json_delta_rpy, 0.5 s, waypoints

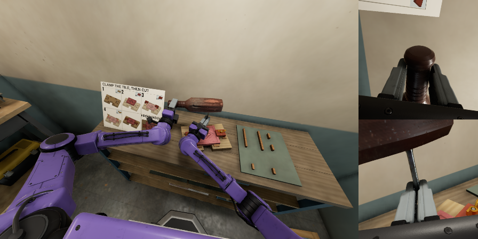R 616 -79 148, 89 -46 2, -46 -89 0, 7. L 617 106 236, 99 -14 3, -4 -7 100, 37. Base. Camera 130 13 649, 67 9 -73, 14 -99 0

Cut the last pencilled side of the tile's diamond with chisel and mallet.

{"right": {"position": {"x": -0.7, "y": -0.2, "z": -0.2}, "grip": 0.00}, "left": {"position": {"x": -3.2, "y": -12.4, "z": 92.1}, "rotation": {"roll": -12.1, "pitch": 0.5, "yaw": -0.4}, "grip": 0.00}, "base": {"forward": -0.1, "left": 0.0, "turn_left": 0.0}}
